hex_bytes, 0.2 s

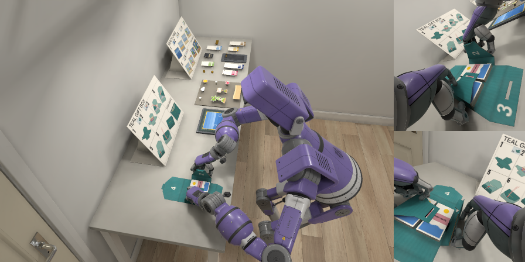R -22 1147 834, -6 97 -24, -98 -1 21, 13, tips 18 27 107, 17 67 108, 6 43 74, -10 40 66. L -52 1150 695, -12 98 14, 64 18 -75, 28, tips 16 -17 106, 16 -78 108, 7 -43 75, -10 -40 66. Base. Camera 1163, -3 71 71, 100 4 0

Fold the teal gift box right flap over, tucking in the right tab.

80E8027E36D67E07A5B937EE78E8057F385F7FA800800800800800800800800800800800800B1B800800800800812802800800800800800800800800800
